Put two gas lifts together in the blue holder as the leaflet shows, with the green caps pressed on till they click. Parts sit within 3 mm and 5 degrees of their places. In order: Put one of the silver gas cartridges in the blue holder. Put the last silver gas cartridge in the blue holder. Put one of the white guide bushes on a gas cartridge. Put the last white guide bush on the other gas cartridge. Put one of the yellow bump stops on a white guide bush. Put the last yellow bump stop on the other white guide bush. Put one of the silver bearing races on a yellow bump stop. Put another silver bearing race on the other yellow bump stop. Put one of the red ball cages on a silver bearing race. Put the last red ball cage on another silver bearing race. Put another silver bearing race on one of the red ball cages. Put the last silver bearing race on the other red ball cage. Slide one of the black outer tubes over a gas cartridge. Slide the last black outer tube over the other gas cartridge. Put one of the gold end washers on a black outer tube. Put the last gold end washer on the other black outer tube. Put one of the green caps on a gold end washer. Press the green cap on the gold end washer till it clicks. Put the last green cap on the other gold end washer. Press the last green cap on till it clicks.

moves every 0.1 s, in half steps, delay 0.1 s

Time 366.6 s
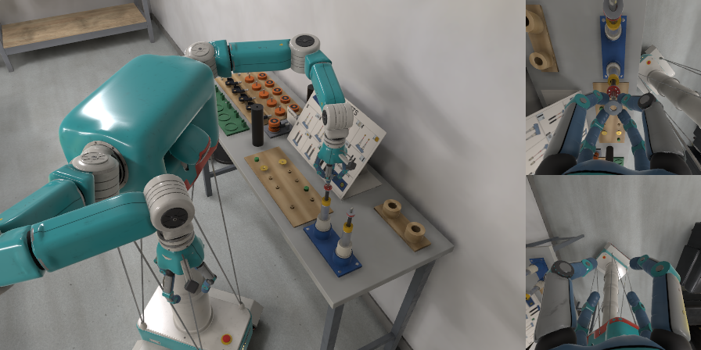C541 R463668369501600500408501540062t500462623i538500623m500538623r462500623e394623347 L550708484500600499466499406021t500517623i517500623m500483623r482500623e533644554

hold
hold
L497510501
L497524501t500498499r502500500
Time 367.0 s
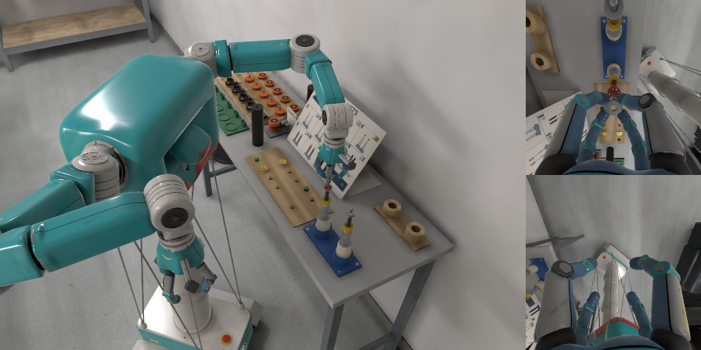C541 R463668369501600500408501540062t500462623i538500623m500538623r462500623e394623347 L550708484501600499466499406021t500517623i517500623m500483623r482500623e533644554

L497526501
L497518501
L497516501
L497518501i498500499r501500499
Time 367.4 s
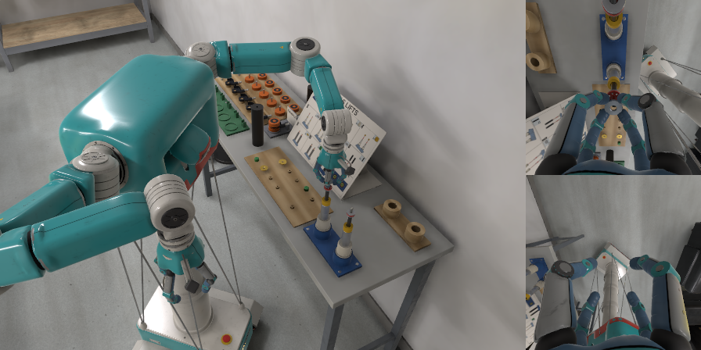C541 R463668369501600500408501540062t500462623i538500623m500538623r462500623e394623347 L550714484501600499466499406021t500517623i517500623m500483623r482500623e533647554

L500516500
L500512500
L498506499r502500499
L497500501i497500499r503500499
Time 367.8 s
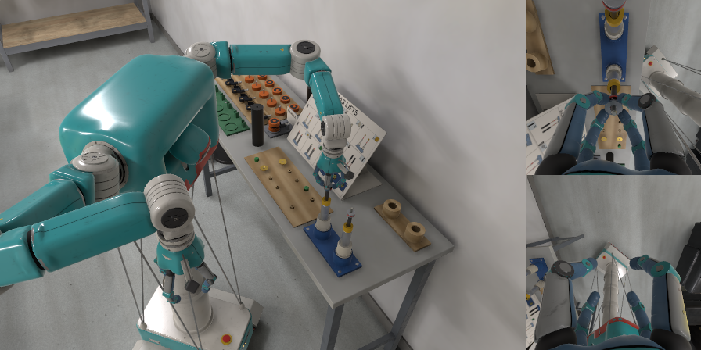C541 R463668369501600500408501540062t500462623i538500623m500538623r462500623e394623347 L550718484501600499466499406021t500517623i517500623m500483623r482500623e533649554

Lm499504498
hold
hold
hold
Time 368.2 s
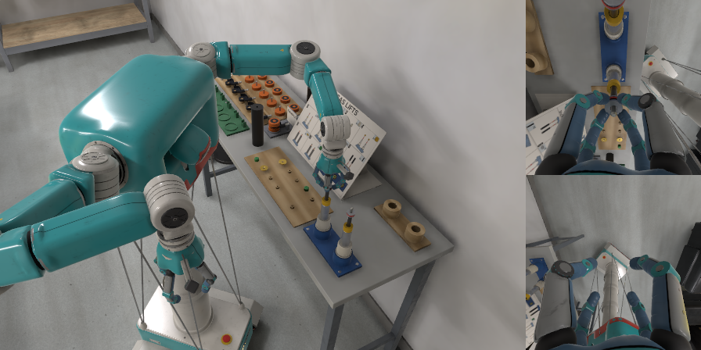C541 R463668369501600500408501540062t500462623i538500623m500538623r462500623e394623347 L550718484501600499466499406021t500517623i517500623m500483623r482500623e533650554

Lt500499500i499500500m500502500r501500500
Lt500501500i501500500m500499500r499500500
Lt500502500i502500500m500498500r498500500
Lt500503500i503500500m500497500r497500500
Lt500504500i504500500m500496500r496500500
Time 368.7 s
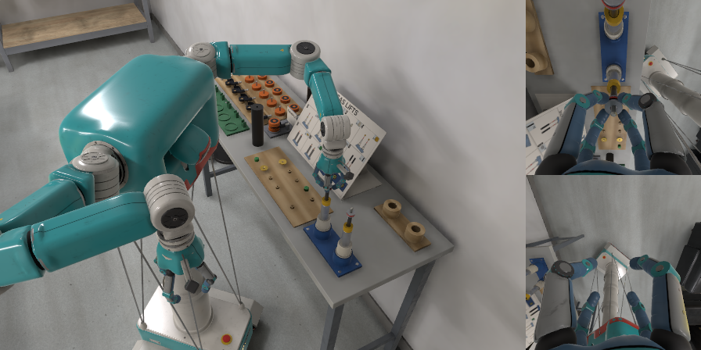C541 R463668369501600500408501540062t500462623i538500623m500538623r462500623e394623347 L550718484501600499466499406023t500518623i518500623m500482623r481500623e533650554

Lt500505500i506500500m500494500r495500500
Lr497500500
Lm500497500r498500500
hold
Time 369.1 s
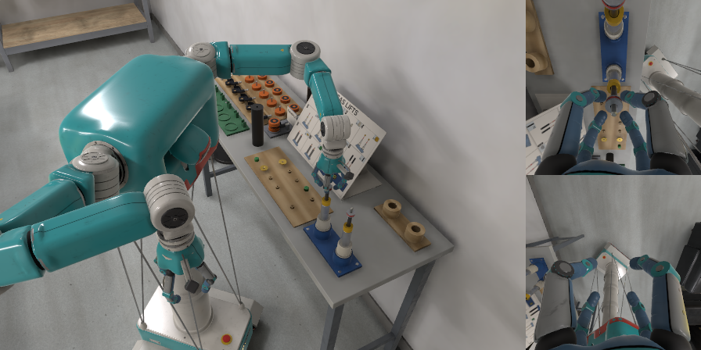C541 R463668369501600500408501540062t500462623i538500623m500538623r462500623e394623347 L550718484501600499466499406033t500523623i523500623m500477623r477500623e533650554

Lt500501500i501500500m500499500r498500500
L498484499t500510500i509500500m500491500r490500500
Re500500500 L497466501t500516500i516500500m500484500r484500500e500476500
L495460509
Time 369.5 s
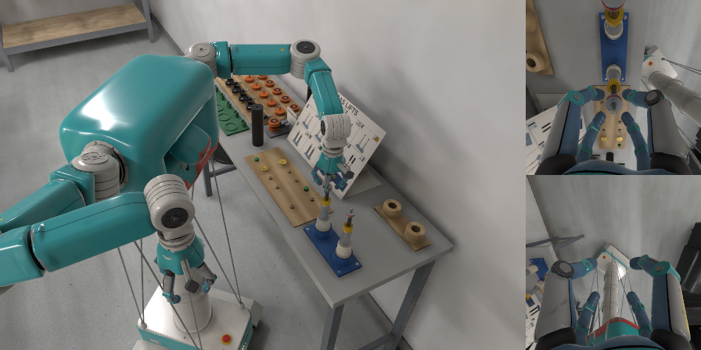C541 R463668369501600500408501540062t500462623i538500623m500538623r462500623e394623347 L550716484501600499466499406042t500528624i527500623m500473623r472500623e533649554

L491466520
L479476546
L468486571499498502500
L459494589
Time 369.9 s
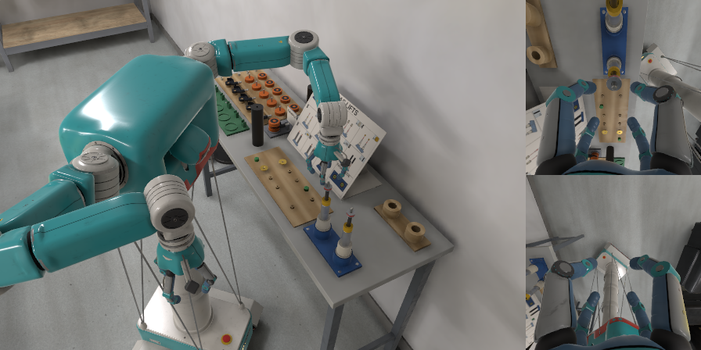C541 R463668369501600500408501540062t500462623i538500623m500538623r462500623e394623347 L546710491501600499466499406066t500540623i540500623m500460623r461500623e533644560

L457498595502498501500
L457502595502496501500
L459504596
L458504597500498500500
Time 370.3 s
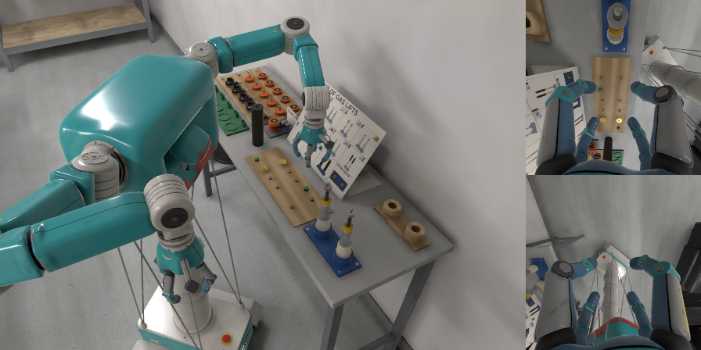C541 R463668369501600500408501540062t500462623i538500623m500538623r462500623e394623347 L537710511501600499469499405066t500540623i540500623m500460623r460500623e527641580

L458504597500498500500
L460506598500496500500
L460506596
L460506596501498503500
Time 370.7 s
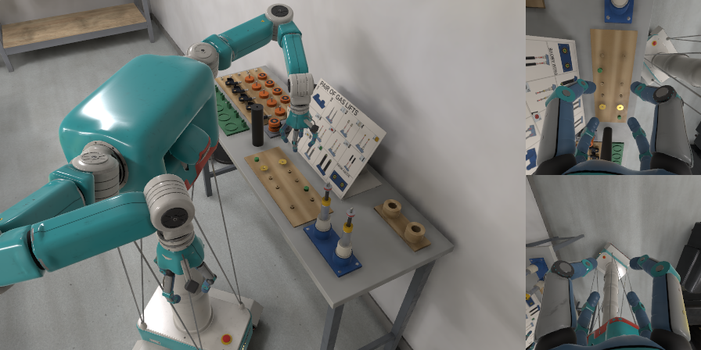C541 R463668369501600500408501540062t500462623i538500623m500538623r462500623e394623347 L529712533501600499471499404066t500540623i540500623m500460623r460500623e515639600

L462508597501496503500
L462508599
L460508598500498500500
L462508597500496500500
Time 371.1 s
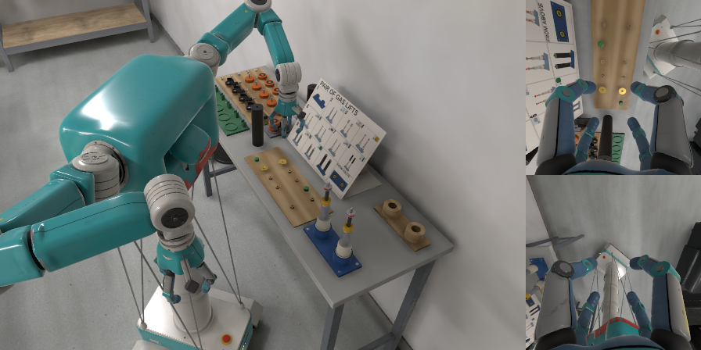C541 R463668369501600500408501540062t500462623i538500623m500538623r462500623e394623347 L520714554500600499472499404066t500540623i540500623m500460623r460500623e497633615

L462508597
L462508597500498500500
L462510597500496500500e408464513
L462512597e414470507
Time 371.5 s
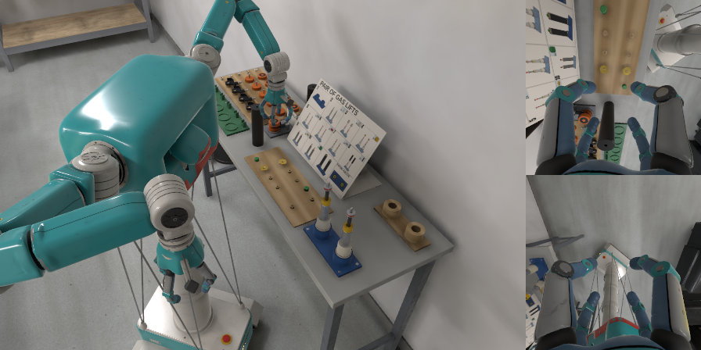C541 R463668369501600500408501540062t500462623i538500623m500538623r462500623e394623347 L512717576501600499475499403066t500540623i540500623m500460623r460500623e475624622

L460512596500498500500
L459516596502498501500
L459518594502498501500
L461518588500496500500
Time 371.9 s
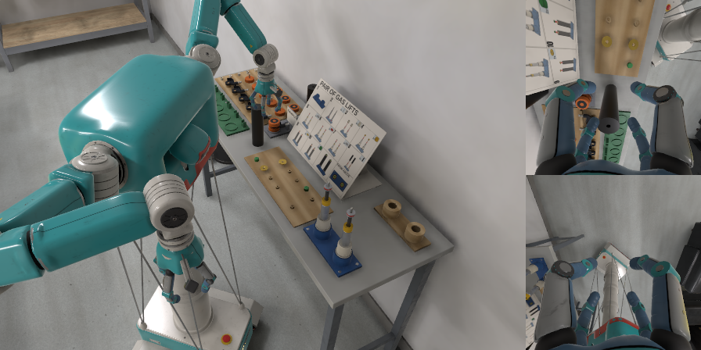C541 R463668369501600500408501540062t500462623i538500623m500538623r462500623e394623347 L504720597501600499477499403066t500540623i540500623m500460623r460500623e458618622

L463516578
L469512561
L480510542
L489506524
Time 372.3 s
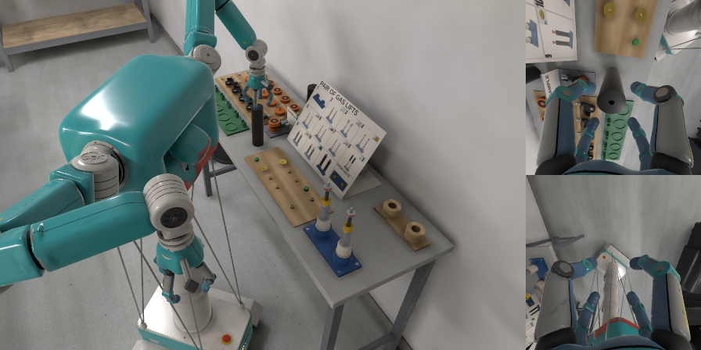C541 R463668369501600500408501540062t500462623i538500623m500538623r462500623e394623347 L497724612501600499478499402066t500540623i540500623m500460623r460500623e451614621

hold
hold
hold
hold
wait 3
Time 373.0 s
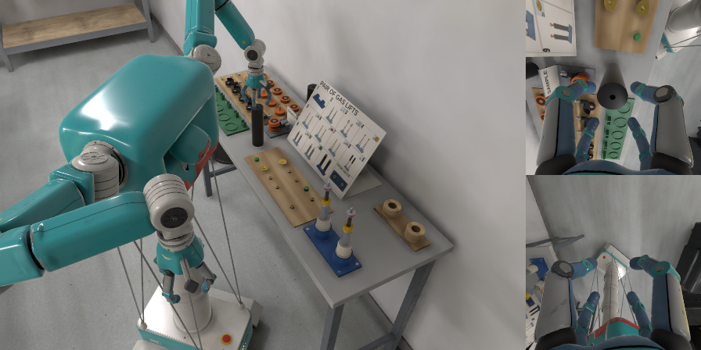C541 R463668369501600500408501540062t500462623i538500623m500538623r462500623e394623347 L496725614501600499478499402066t500540623i540500623m500460623r460500623e451614621

hold
L502516501e512514507
L504534499
L504540499
L502540501t500495500i496500500m500504500r504500500
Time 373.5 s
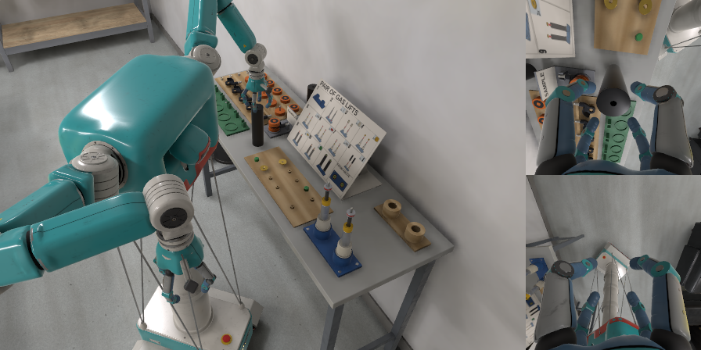C541 R463668369501600500408501540062t500462623i538500623m500538623r462500623e394623347 L497730614501600499478499402066t500540623i540500623m500460623r460500623e454616622

L499530502i495500500m500505500r505500500
L497518501t500494500i495500500m500505500
L498508499t500494500i495500500m500505500r505500500
Lt500494500i495500500m500506500r505500500
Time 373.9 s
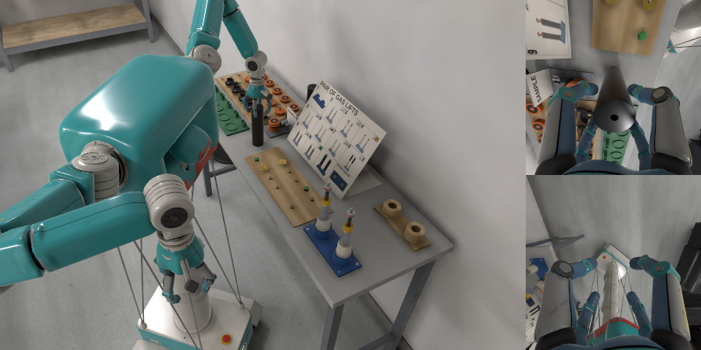C541 R463668369501600500408501540062t500462623i538500623m500538623r462500623e394623347 L497736614501600499478499402057t500535623i536500623m500464623r464500623e460619623

L500498500t500494500i495500500m500506500r505500500
Lt500494500i495500500m500506500r505500500
Lt500500499i495500500m500506500r505500500
Lt500500499i495500500m500501499r499500500
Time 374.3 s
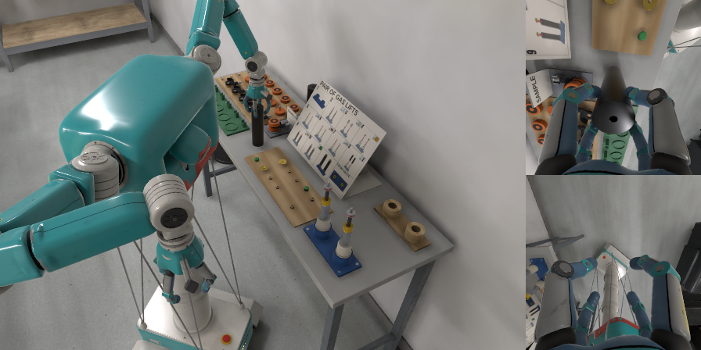C541 R463668369501600500408501540062t500462623i538500623m500538623r462500623e394623347 L497736614501600499478499402047t500530624i530500623m500469624r469500623e461620623

Lt500496499i498500500m500503499r502500500
Lt500488497i490500496m500511496r511500496
Lt500482494i481500492m500521492r522500492
Lt500480491i475500488m500527488r527500488
L499494502t500481492i476500489r525500489
L500480500
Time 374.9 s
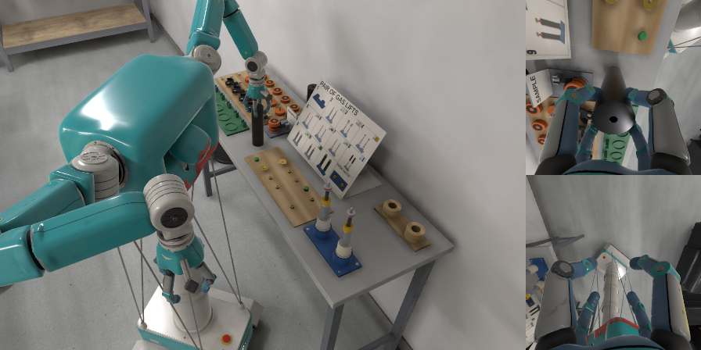C541 R463668369501600500408501540062t500462623i538500623m500538623r462500623e394623347 L497736614501600499478499402044t500528623i528500623m500470623r470500623e461620623

L500460500
L498436499
L499416496e431474485
L505416487
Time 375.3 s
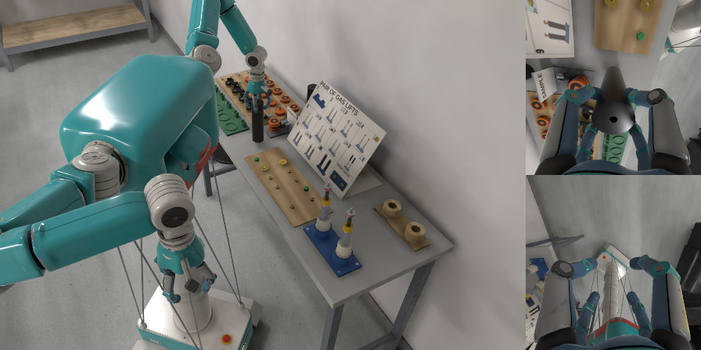C541 R463668369501600500408501540062t500462623i538500623m500538623r462500623e394623347 L497729614501600499478499402044t500528623i528500623m500471623r470500623e454616622

L512424473
L525432449
L538436431
L543444418
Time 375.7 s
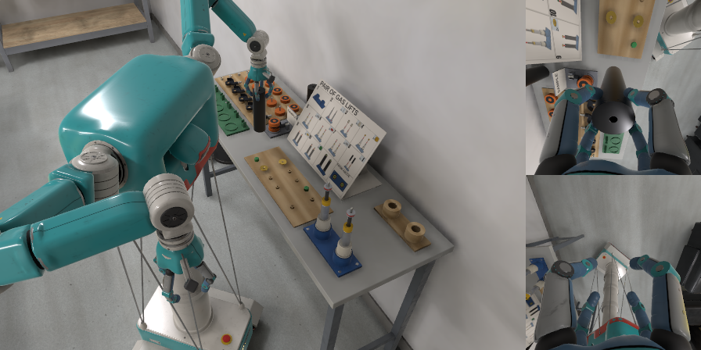C541 R463668369501600500408501540062t500462623i538500623m500538623r462500623e394623347 L500713608501600499478500402044t500528623i528500623m500471623r470500623e445612619

L544450416
L542452413
L545454412e563528515
L543456411
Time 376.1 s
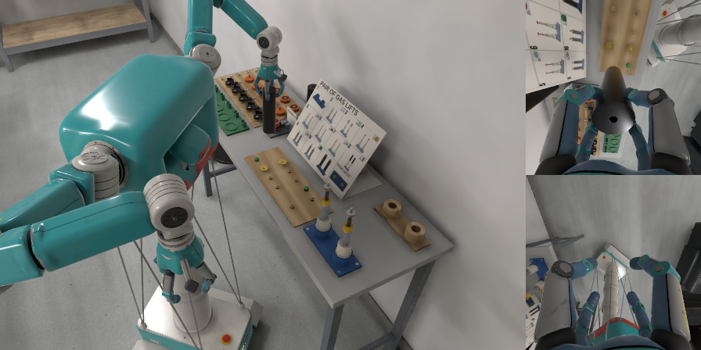C541 R463668369501600500408501540062t500462623i538500623m500538623r462500623e394623347 L509702590501600499478500402044t500528623i528500623m500471623r470500623e452614621

L543458411
L541458411
L542458409
L542460409
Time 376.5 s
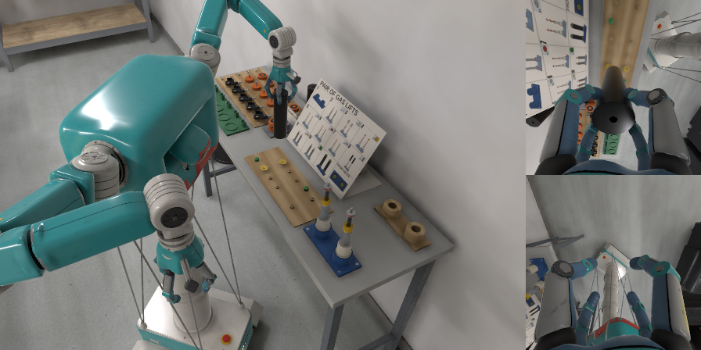C541 R463668369501600500408501540062t500462623i538500623m500538623r462500623e393623347 L519693570501600499478499402044t500528623i528500623m500471623r470500623e471621622

L542460409
L542460409
L540460408
L538462407e596514431
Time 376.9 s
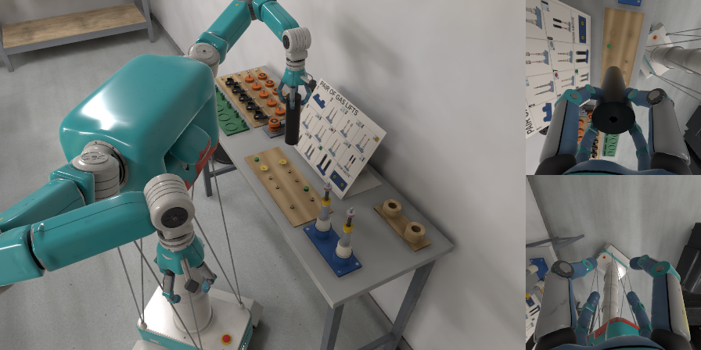C541 R463668369501600500408501540062t500462623i538500623m500538623r462500623e393623347 L528685550500600499478499402044t500528623i528500623m500471623r470500623e495628615

L536462407e586504423
L536462407
L536464407
L537464405
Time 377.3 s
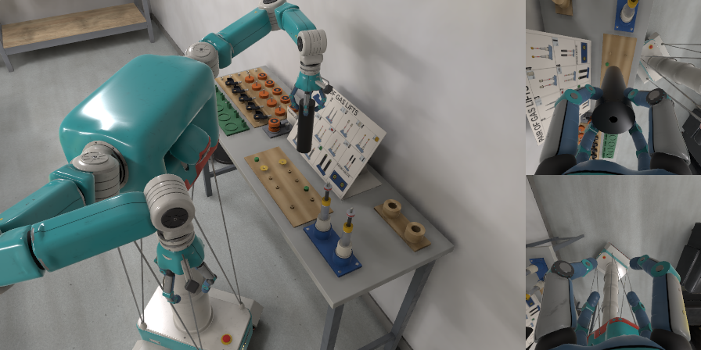C541 R463668369501600500408501540062t500462623i538500623m500538623r462500623e393623347 L537678530500600499478499402044t500528623i528500623m500471623r470500623e514631599

L535466404501498498500m499526489
L533468404m499526489
L533468404m499526489
L531470405m499526489
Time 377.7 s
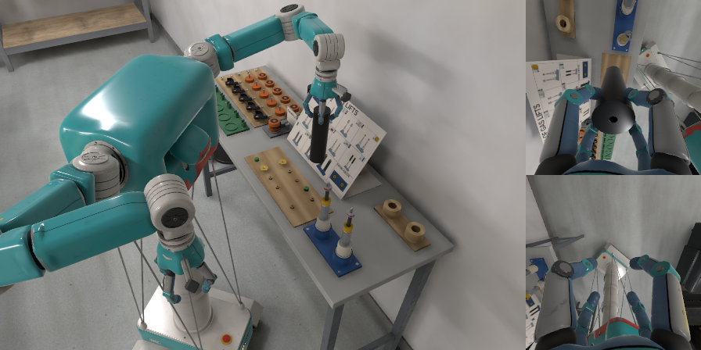C541 R463668369501600500408501540062t500462623i538500623m500538623r462500623e393623347 L545672508500600500479500402044t500528623i528500623m500471623r470500623e526630578

L531474403m499526489
L531478403m499526489
L531480403m498526489
L532484401m498526489
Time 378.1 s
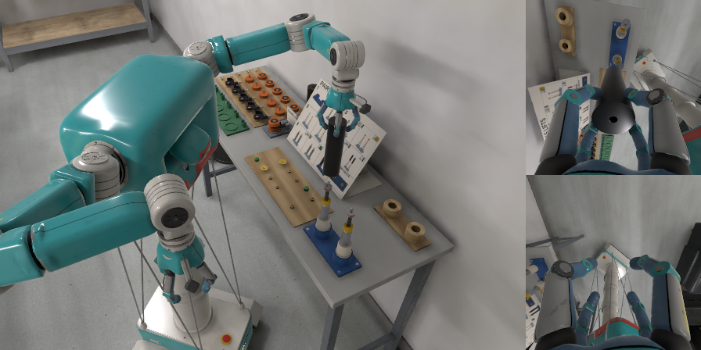C541 R463668369501600500408501540062t500462623i538500623m500538623r462500623e393623347 L552667487500600500479500402044t500528623i528500623m500471623r470500623e531629555

L530490400m498526489r525500489
L529494408m498526489
L524496422m498526489
L519498443m498526489
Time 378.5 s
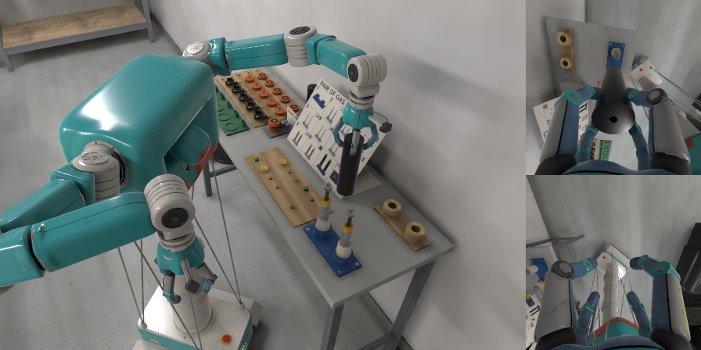C541 R463668369501600500408501540062t500462623i538500623m500538623r462500623e394623347 L560666466500600500479500402044t500528623i528500623m500471623r470500623e528628529

L512498462m498526489
L506496483m498526489
L501494496m498526489
Lm498526489
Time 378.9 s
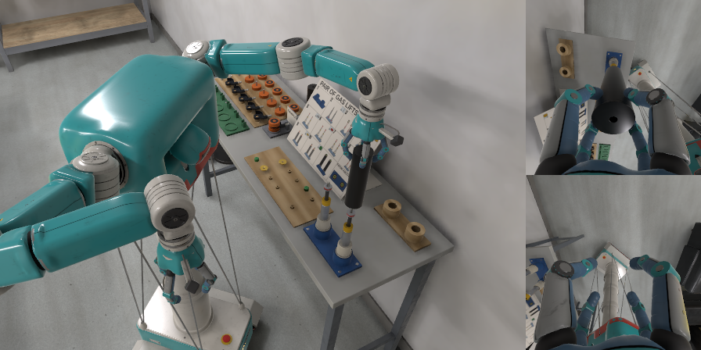C541 R463668369501600500408501540062t500462623i538500623m500538623r462500623e394623347 L563667456500600500479500402044t500528623i528500623m500471623r470500623e522628515

Lm498526489
Lm498526489
Lm498526489
Lm498526489
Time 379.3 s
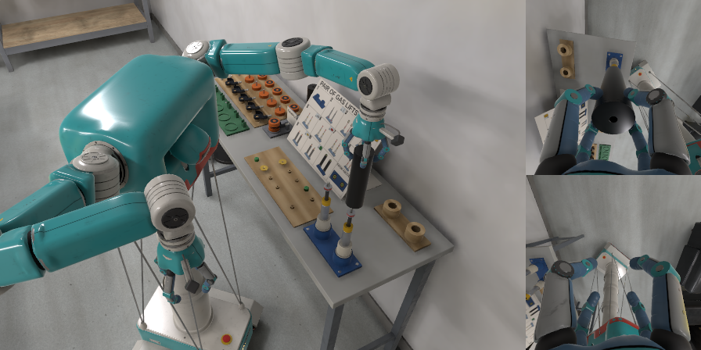C541 R463668369501600500408501540062t500462623i538500623m500538623r462500623e394623347 L563667456501600500479500402044t500528623i528500623m500471623r470500623e522628515

L497494501m498526489
Lm498526489
Lm498526489
Lm498526489
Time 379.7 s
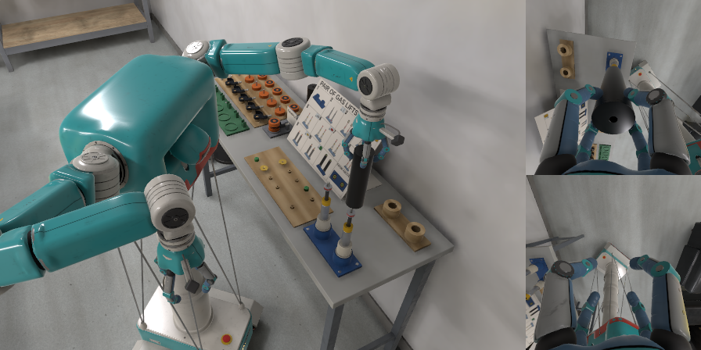C541 R463668369501600500408501540062t500462623i538500623m500538623r462500623e394623347 L563667456501600499479500402044t500528623i528500623m500471623r470500623e522628515

Lm498526489
L495492502m498526489
L493492502m498526489
Lm498526489
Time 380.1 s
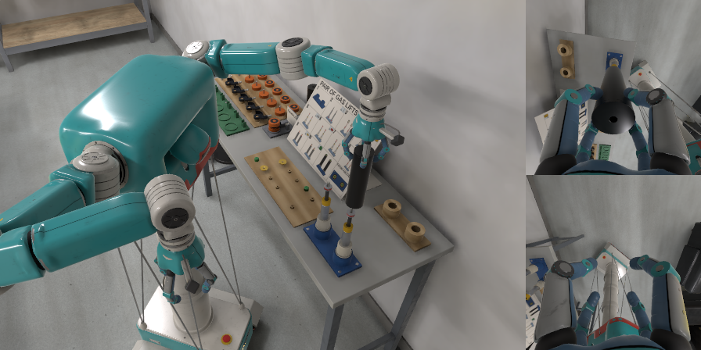C541 R463668369501600500408501540062t500462623i538500623m500538623r462500623e394623347 L563667456501600500479500402044t500528623i528500623m500471623r470500623e522628515

Lm498526489
Lm498526489
Lm498526489
L497506503m497526489
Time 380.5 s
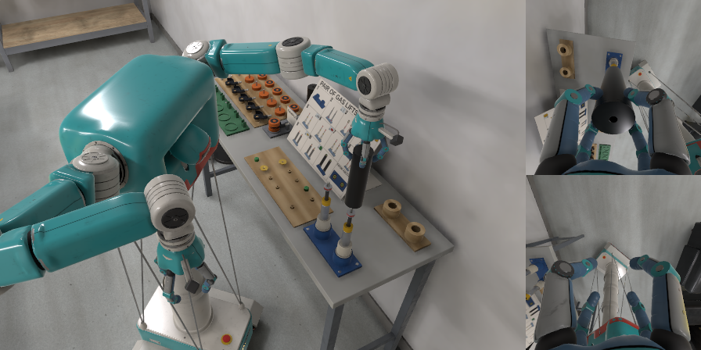C541 R463668369501600500408501540062t500462623i538500623m500538623r462500623e394623347 L563667456501600499479500402044t500528623i528500623m500471623r470500623e523628516

L497526503499500502500m497526489
L497554503m497526489
L497578501m497526489
L497592501m497526489
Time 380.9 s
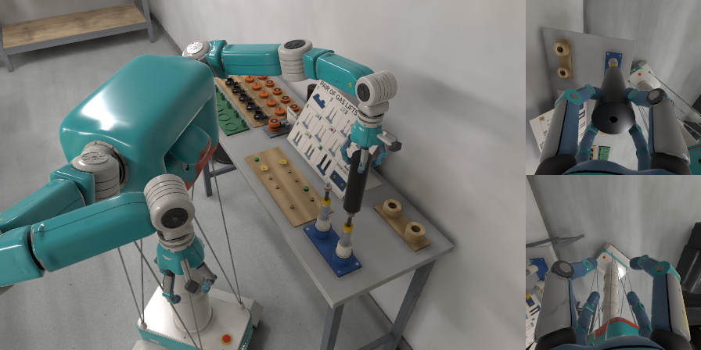C541 R463668369501600500408501540062t500462623i538500623m500538623r462500623e394623347 L562674456500600499479499402044t500528623i528500623m500471623r470500623e525632518

L497596501m497526489
L497594501m497526489
L497590501m497526489
L497578501t500482493m497526489
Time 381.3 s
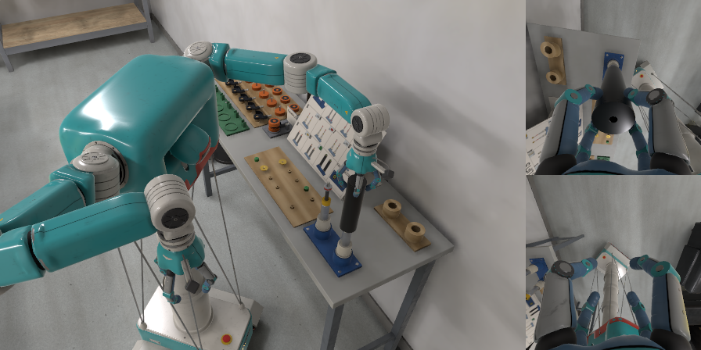C541 R463668369501600500408501540062t500462623i538500623m500538623r462500623e394623347 L563696456500600499479499402044t500528623i528500623m500471623r470500623e527643520

L497560501m497526489
L497544501m497526489
L497536501m497526489
L498530499m497526489
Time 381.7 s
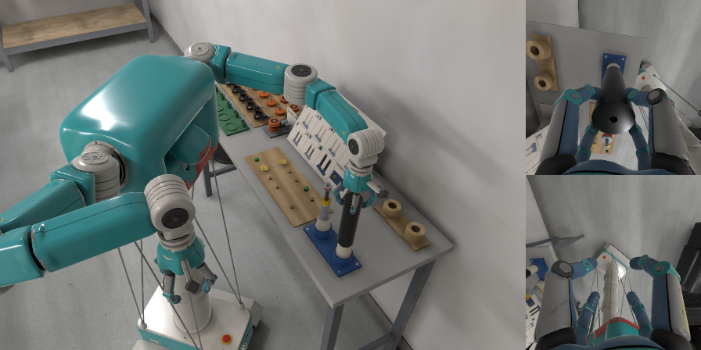C541 R463668369501600500408501540062t500462623i538500623m500538623r462500623e394623347 L562711457499600499479499402044t500528623i528500623m500471623r470500623e527652520

L498526499m497526489
L499520502m497526489
L499518502m497526489
L497516501m497526489
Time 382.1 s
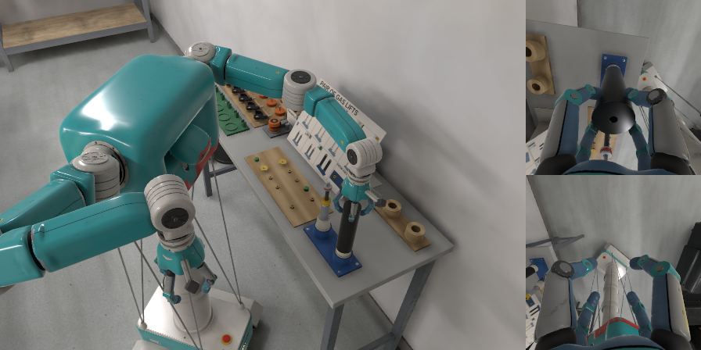C541 R463668369501600500408501540062t500462623i538500623m500538623r462500623e394623347 L563718456499600499479499402044t500528623i528500623m500471623r470500623e527656519

L496512501m497526489
L497506501m497526489
Lm497526489
Lm497526489
